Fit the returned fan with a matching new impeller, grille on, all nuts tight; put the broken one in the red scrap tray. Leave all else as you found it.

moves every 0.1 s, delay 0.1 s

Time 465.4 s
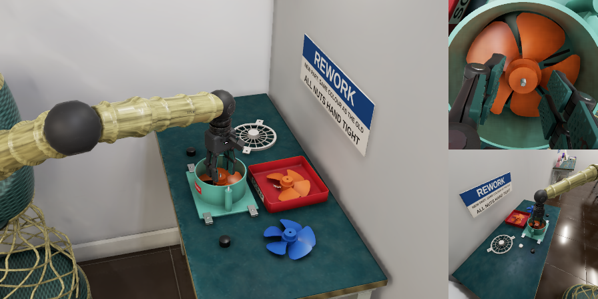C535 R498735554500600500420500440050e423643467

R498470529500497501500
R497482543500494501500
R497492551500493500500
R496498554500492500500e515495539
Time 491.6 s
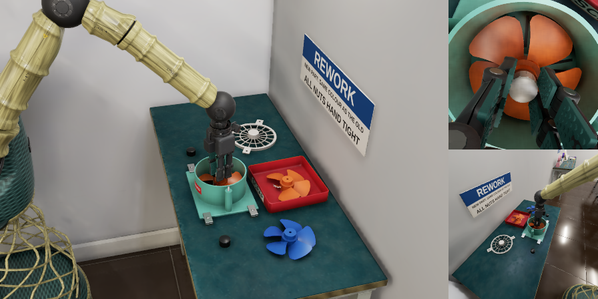C535 R498737553500600501553501415026e403607554

hold
hold
R499500500500498500500
R499500500500487500500
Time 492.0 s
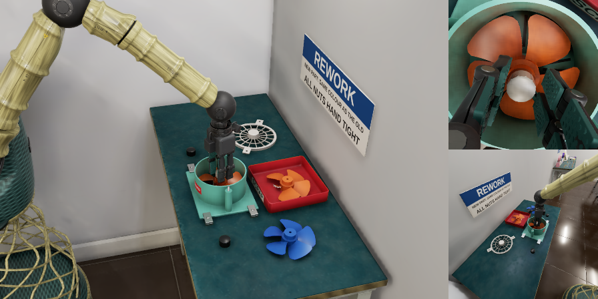C535 R498737553500600500553500415038e403607554

R500499500500473500500
R500499500500458500500e505496463
R500500500500449500500
R500500499501445500500
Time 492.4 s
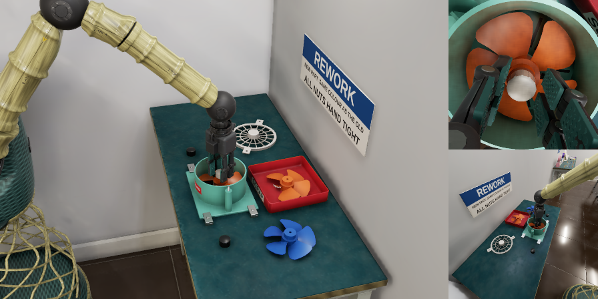C535 R498737553500600500580500440038e404606545

R500499500501444500500e508502450
R500499500500444500500
R500500499500444500500e509507451
R500500500500444500500
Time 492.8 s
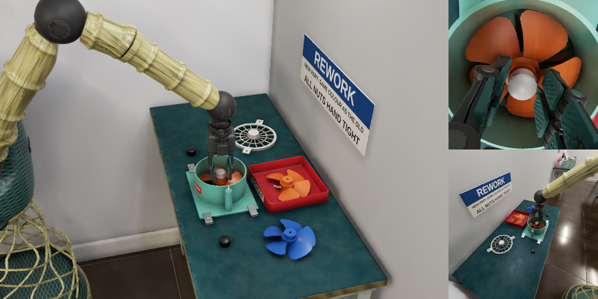C535 R498737553500600500598500519037e408607525

R500500500501444500500e509513453
R499500500500445500500e509516454
R499500500500445500500
R500500500500444500500
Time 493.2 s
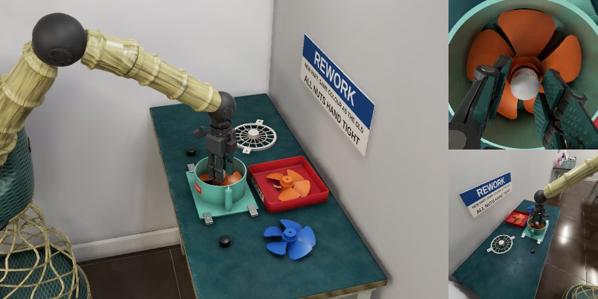C535 R498737553500600500552500586037e411612505

R500500500501443500500e510522460
R500500500501445500500e510524461
R500500500500445500500
R500500500500444500500e510525469
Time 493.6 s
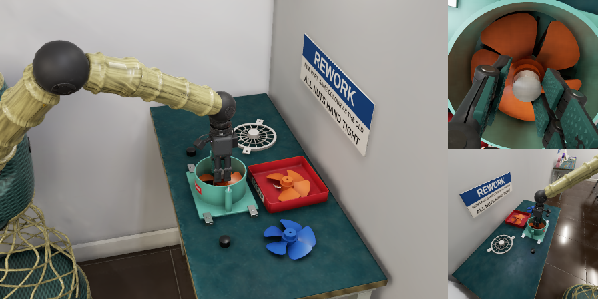C535 R498737552500600501471499596037e415621488

R499500501500444500500
R499500500500444500500e509526473
R500500500500444500500
R500500500500444500500
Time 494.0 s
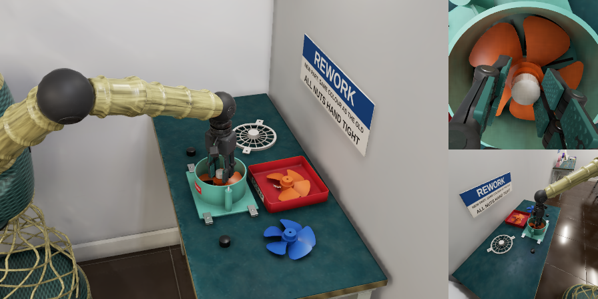C535 R498737553500600500410500543037e419631476

R499500501500444500500e507523481
R499500501500445500500
R500501500500446500500
R500500501500446500500e506520486
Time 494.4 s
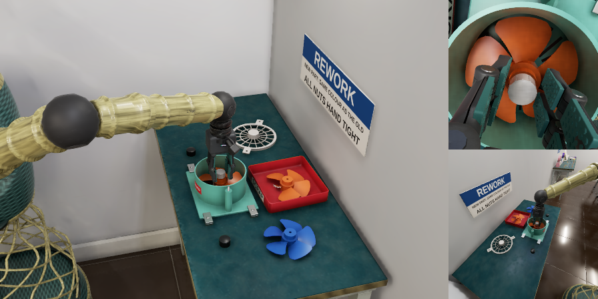C535 R498737552500600500407500462037e422641468

R499499501500446500500
R499500500500446501500
R499500500500447501500e504518490
R500500501501453500500
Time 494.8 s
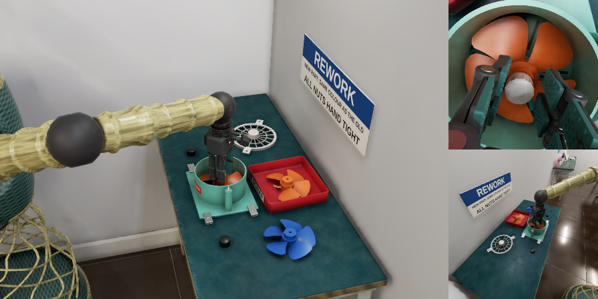C535 R498737552500600500463500407037e424649463

R500500500501461500500
R500499500500475500500
hold
R499500501500498500500
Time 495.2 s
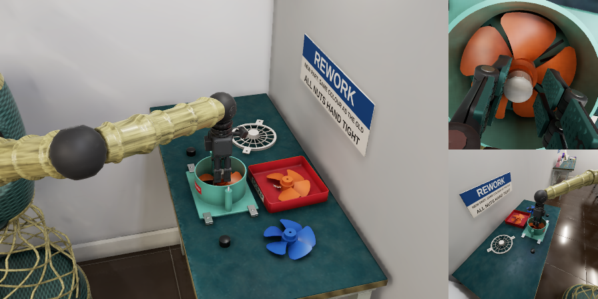C535 R499737552500600500518500402037e426654461

R499500500500500500484
hold
hold
hold
hold
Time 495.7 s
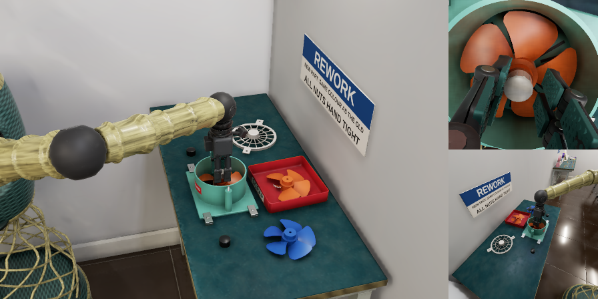C535 R498737552500600500520500402038e425654460

hold
hold
hold
R501500497
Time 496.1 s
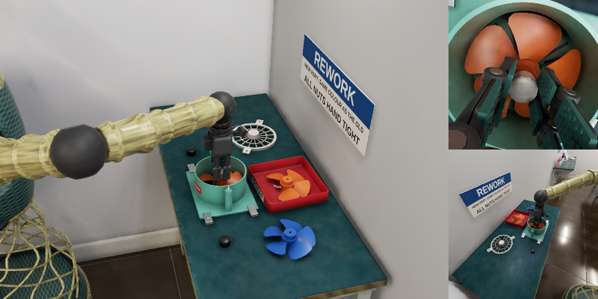C535 R498737554500600501520501402026e426654461

R501500496499510500494
R501500496499524500500e498495501
R501500497499537500500e498492503
R501500497499547500500
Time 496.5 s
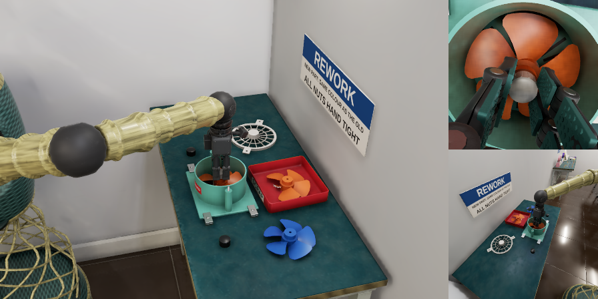C535 R498737554500600501505501400026e425653461

R501500497499553500500
R501500497499555500500e495484509
R501500497499555500500
R501500497499555501500
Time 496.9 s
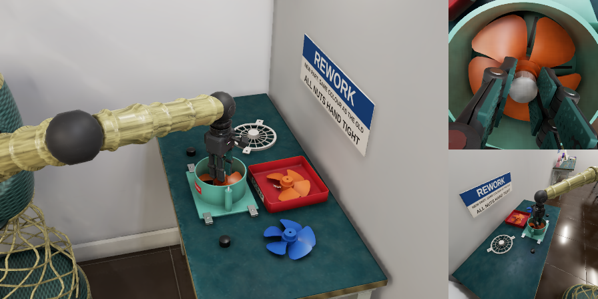C535 R498737553500600501437501423026e424646464

R501500497499555501500e494480514
R501500497499557501500
R501500497499557501500e494478518
R501499497499557501500
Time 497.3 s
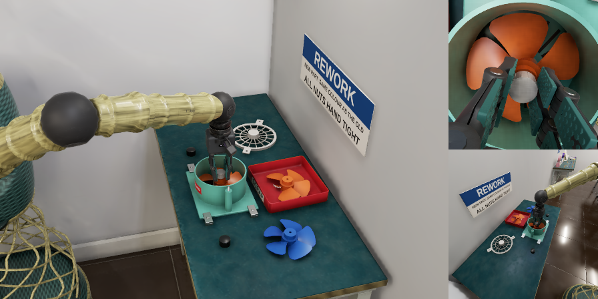C535 R498737553500600502400501493026e421638470

R501499497499557501500e493476524
R502499497499557501500
R502499498499557501500e493477528
R502499498499557501500
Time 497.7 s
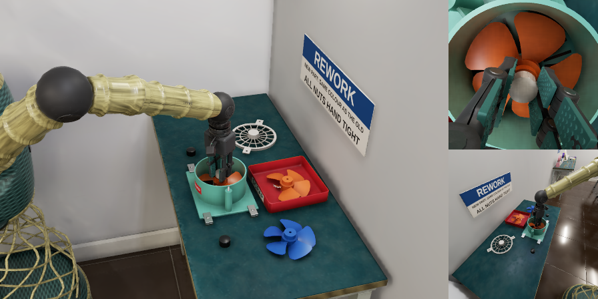C535 R498738553501600502428500569026e418628480

R502499498499558501500
R502499498499557501500e491478536
R502499498499557501500
R502499497499557500500
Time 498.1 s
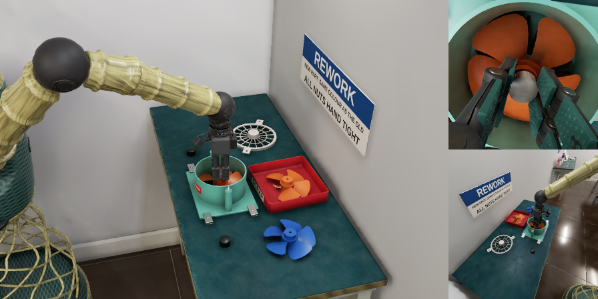C535 R498738553500600501503499600026e414618493

R502499498499557500500e490480543
R502499498499557500500
R501499498499558500500e490485547
R501499498498557500500
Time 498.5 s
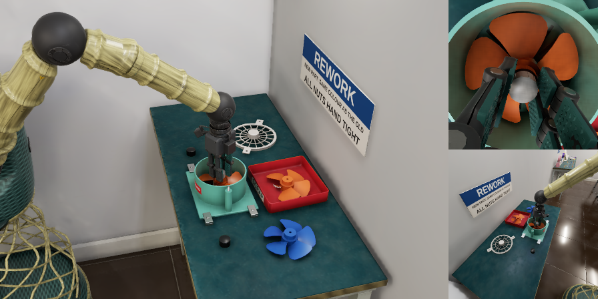C535 R498738553500600502576499565026e410610511

R501499498498557501500e491491550
R501499498498557501500
R501499498499557501500
R501499498499557501500e494500551
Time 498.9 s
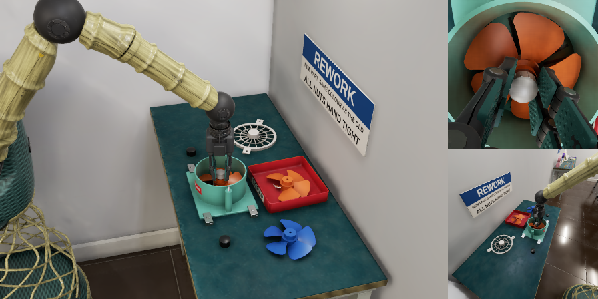C535 R498738553501600502599499487026e406606530

R501499499499553502500
R501499499499544502500
R501499499499531501500e498504527
R501499499499515501500
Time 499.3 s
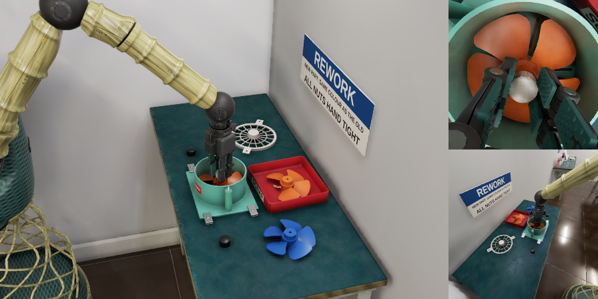C535 R498738553500600501563501423026e404606549

hold
hold
hold
R501499499500500500511
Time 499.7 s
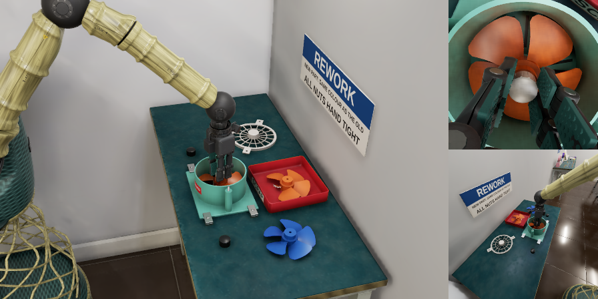C535 R498738553500600501553501415026e404607552

hold
R500499499
hold
R499500500499498500500
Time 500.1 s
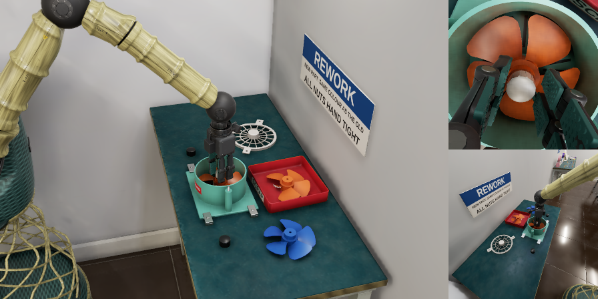C535 R498738553500600501553501415037e404607551

R500500500499487500500
R500500500500473500500
R500500500501459500500
R499499499500449500500e506498454
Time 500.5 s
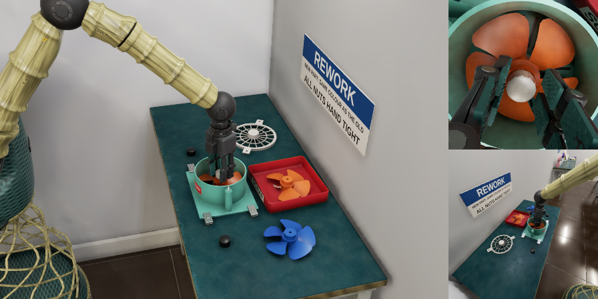C535 R498738553500600500574500433037e404606548

R500499500500444500500
R500500500500444500500
R500500500500445500500e509506453
R499499501500444500500
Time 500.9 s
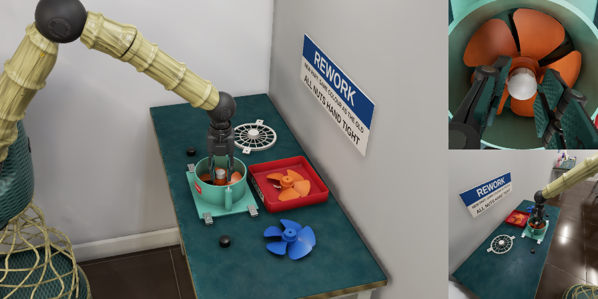C535 R498738553500600500600500508037e407606529

R500499500501444500500
R500500500501444500500e510515453
R500500500500444500500
R500500499500444500500e510519457
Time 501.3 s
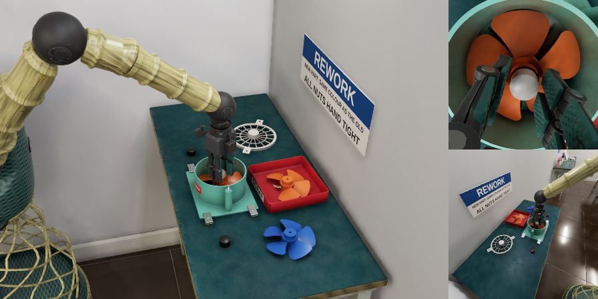C535 R498738553500600500560500580037e411611508

R500500500500444500500
R500500500500445500500e511523461
R499500500500444500500
R500501500500444500500
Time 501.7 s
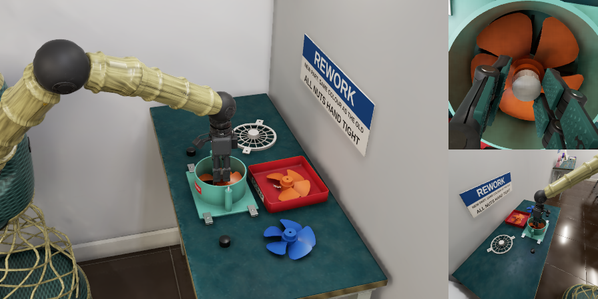C535 R498737553500600500481500598037e415619491

R500500501500444500500e510526469
R500500501500445500500
R499501499500444500500
R499500500500444500500e508525477
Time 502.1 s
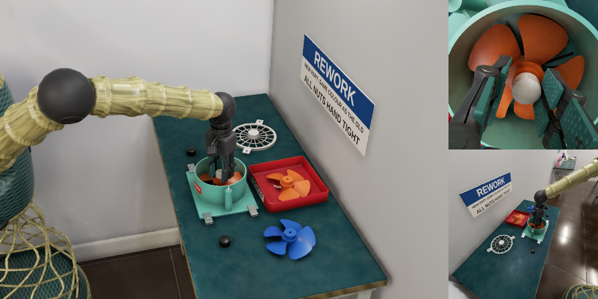C535 R499738553500600500415500552037e419630478

R499499501500443500500
R500500500500444501500
R500501500500445501500e507522484
R500500501500446500500
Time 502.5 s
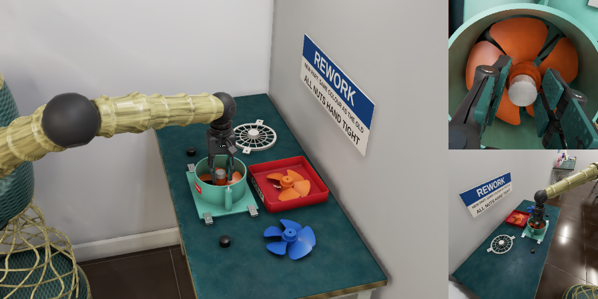C535 R498738552500600500404500471037e422639469

R499500500501447500500
R499499500501447500500e504519488
R499500501500446500500
R500500501500447500500e505517491
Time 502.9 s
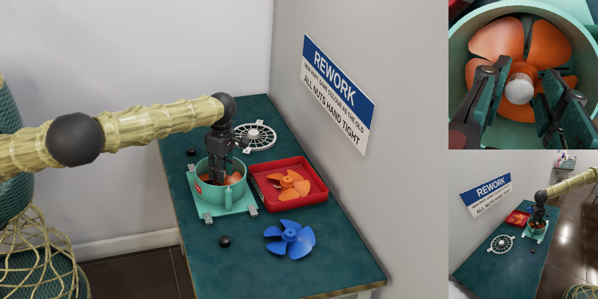C535 R498737552500600501454500411037e424648464

R500500501500453500500
R500500500500462500500
R499500500500475500500
R499499500500490500500
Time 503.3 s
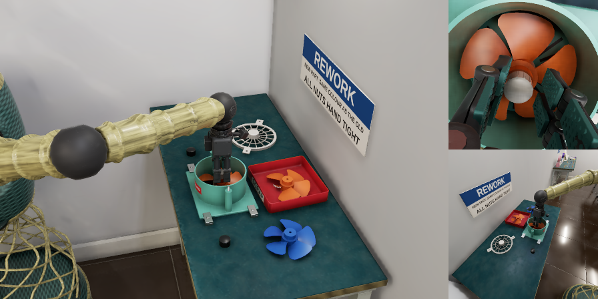C535 R499738553500600500516500401037e426653461

hold
R500499501500500500485
hold
hold
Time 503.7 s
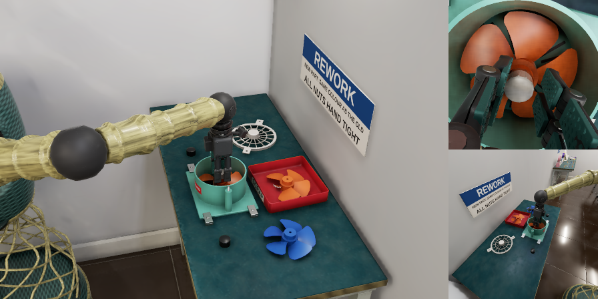C535 R498738553500600500521501402031e426654460

hold
R501500497500501500500
R501500497500510500493
R501500497500523500504e498497500
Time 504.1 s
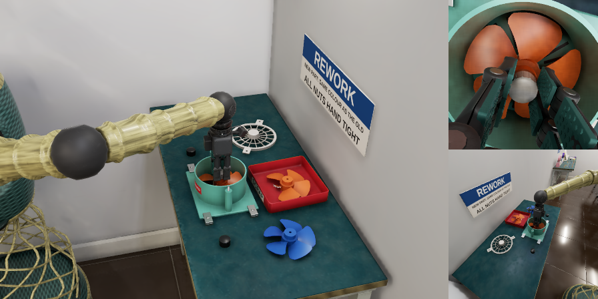C535 R498738554500600501519501402026e426654461

R501500497499537500500
R501500497499548500500e496488505
R501500497499554500500
R501500497499555500500
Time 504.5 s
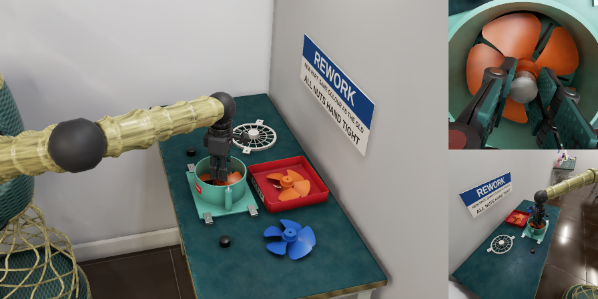C535 R498738554500600501463501407026e425651462

R501500497499555500500e495483510
R501500497499555500500
R501500497499556500500e495481513
R501500497499557500500
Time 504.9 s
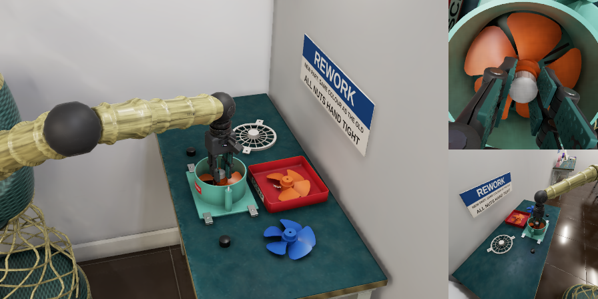C535 R498738553500600501408501462026e423643467

R501499497499557501500
R501499497499557501500e493478520
R501499497499558501500
R502499497499557501500e493477524
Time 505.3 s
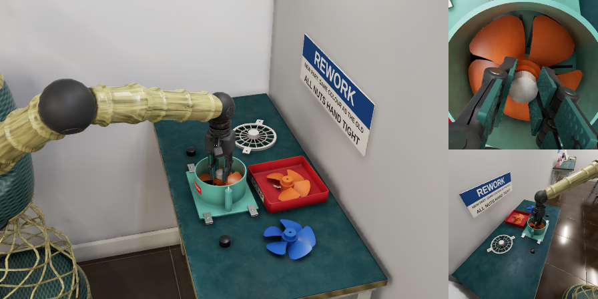C535 R498738553501600501410500543026e420634474

R502499497499558501500
R502499497499558501500e492476529
R502499497499558501500
R502499497499557500500
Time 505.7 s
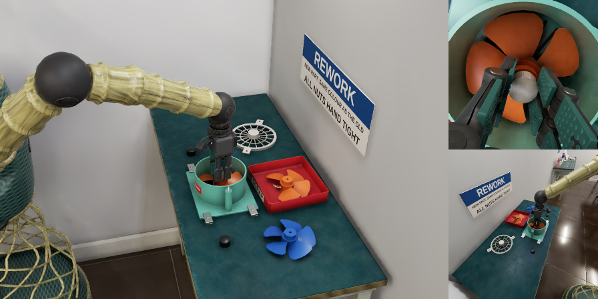C535 R498738553500600501472499596026e417624485

R501499498499557500500e490477537
R501499498499558500500
R501499498499557500500
R501499498499557500500e490482544
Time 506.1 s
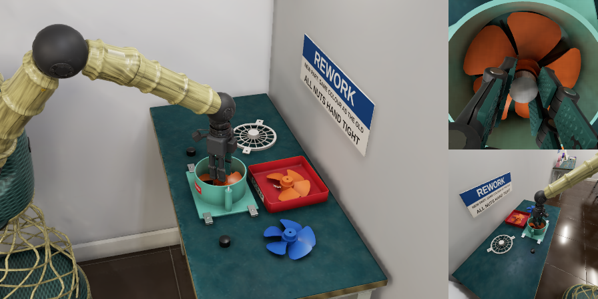C535 R498738553500600502553499585026e413615500

R501499498498557500500
R501499498498557501500e491487548
R501499498499557501500
R501499498499557501500
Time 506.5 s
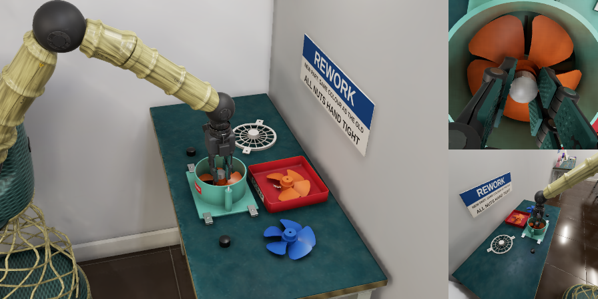C535 R498738553501600502598499518026e409608518

R501499498498557501500e492496552
R501499499498557502500
R501499499499553501500
R501499499499544501500
